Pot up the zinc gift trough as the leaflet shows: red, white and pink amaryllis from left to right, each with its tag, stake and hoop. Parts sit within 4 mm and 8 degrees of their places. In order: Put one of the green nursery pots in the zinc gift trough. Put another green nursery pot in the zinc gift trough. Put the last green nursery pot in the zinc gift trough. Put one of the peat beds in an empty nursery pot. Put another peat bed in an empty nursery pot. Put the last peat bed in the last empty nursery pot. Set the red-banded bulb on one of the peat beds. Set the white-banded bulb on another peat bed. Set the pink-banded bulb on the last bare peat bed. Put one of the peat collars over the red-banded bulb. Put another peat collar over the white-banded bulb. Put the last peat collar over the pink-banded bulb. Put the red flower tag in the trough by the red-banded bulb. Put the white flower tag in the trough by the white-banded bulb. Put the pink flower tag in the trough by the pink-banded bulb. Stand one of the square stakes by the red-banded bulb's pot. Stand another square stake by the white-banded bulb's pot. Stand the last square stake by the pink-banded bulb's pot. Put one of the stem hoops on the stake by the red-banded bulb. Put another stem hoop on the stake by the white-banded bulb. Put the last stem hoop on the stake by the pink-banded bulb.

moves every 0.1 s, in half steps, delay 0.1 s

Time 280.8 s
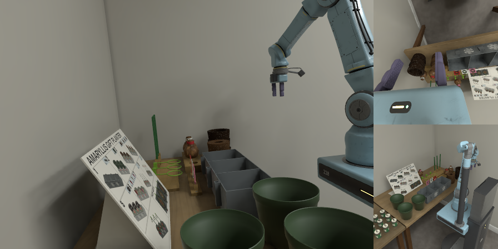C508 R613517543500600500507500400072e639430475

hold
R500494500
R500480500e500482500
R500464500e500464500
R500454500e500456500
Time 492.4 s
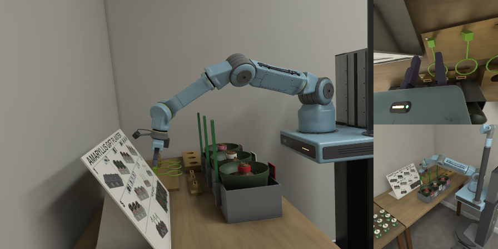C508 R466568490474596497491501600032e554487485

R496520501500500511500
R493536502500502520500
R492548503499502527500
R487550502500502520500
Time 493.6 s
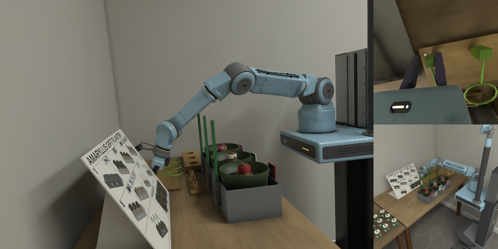C508 R462583489457590497493500600031e552494484

hold
hold
R500502503
hold
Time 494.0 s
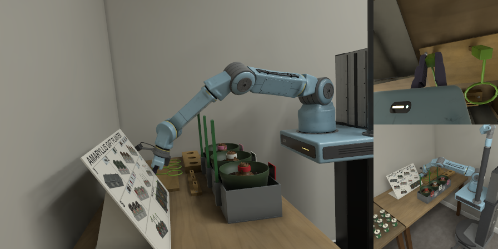C508 R462583489457590497493500600016e552494484

R500500503
R500494503
R500486503
R500472503
R500462503
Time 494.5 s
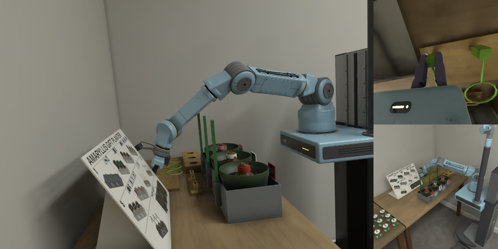C508 R462581489457590497493500600015e553492484

R500456503
R500458503
R500468500
R500482497
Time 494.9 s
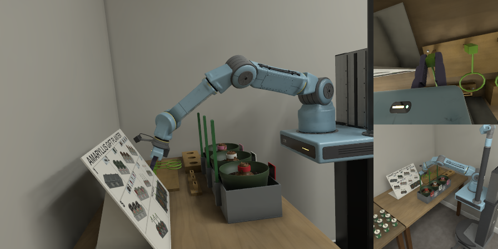C508 R462573489457590497493500600015e555487483

R499490499
hold
hold
hold
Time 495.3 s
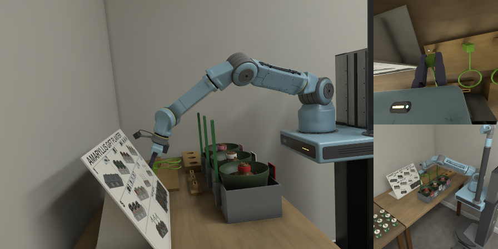C508 R461571489457590497493499600015e555486483

R501490499
R504476496
R507456487
R512440476
R522428460
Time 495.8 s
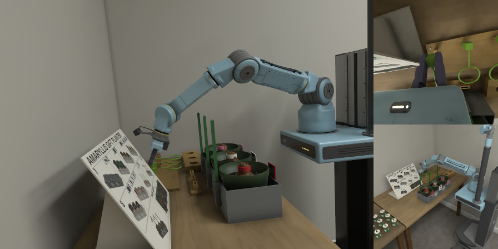C508 R462564487457590497492500600015e558480481

R535422444
R542424434
R547432432
R553440429
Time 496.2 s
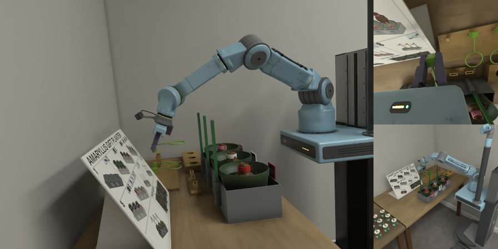C508 R470548474457590497492500600015e569469472

R559442429
R563444430500498497500
R566446433
R569448436
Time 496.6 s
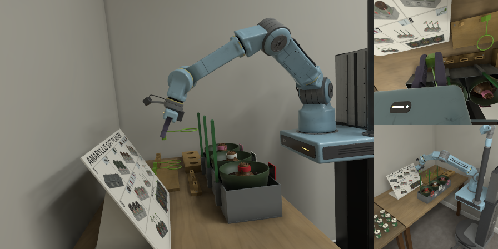C508 R483535459458591497492500600015e583460463

R574446438e580472458
R576446443e584482454
R577448444e587484457
R580454450e589490458
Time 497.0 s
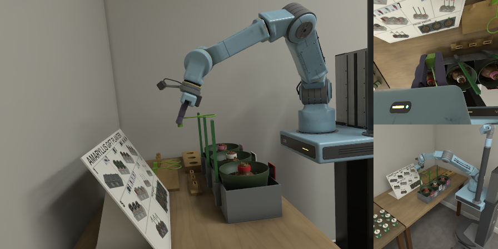C508 R500523446458591496491500600015e602455454

R583460452e591496461
R579476459e580502466
R563492470e565502477
R541508481e539506483
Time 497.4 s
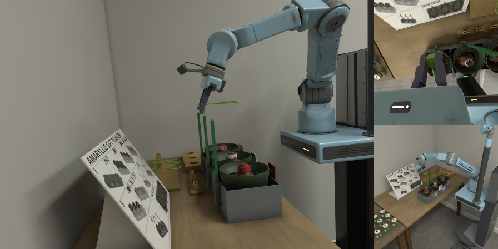C508 R515516437458591497491500600015e616454448

R521516490e520512486
R508512497e508510491
R503504500
hold
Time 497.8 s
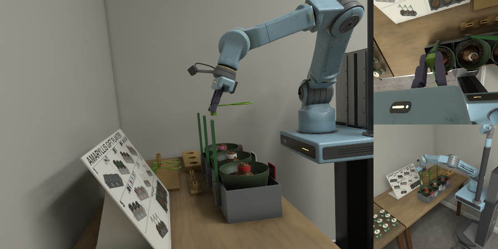C508 R522518434458591497492500600015e622456445

hold
hold
hold
R496506499501498499500
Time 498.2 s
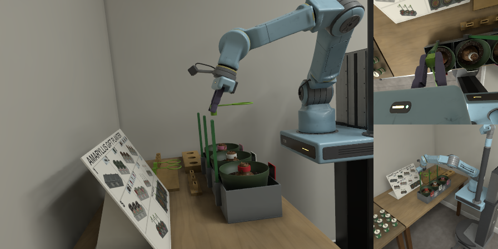C508 R521518434458591497492500600015e622456445

R491510497
R491516497
R496520499
R497520500
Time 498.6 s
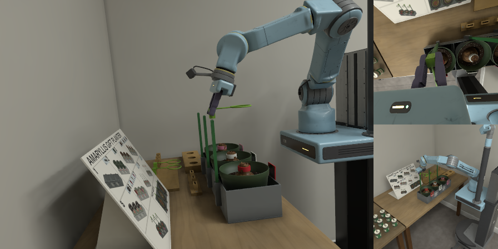C508 R520521434459591497491499600015e620458444

R497514500
R500508500
hold
hold
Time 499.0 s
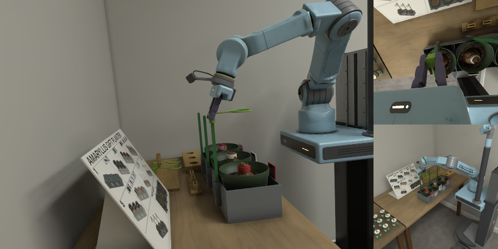C508 R520524434459591497491499600015e620459443

hold
R497506500
R494512500500500503500
R493516502
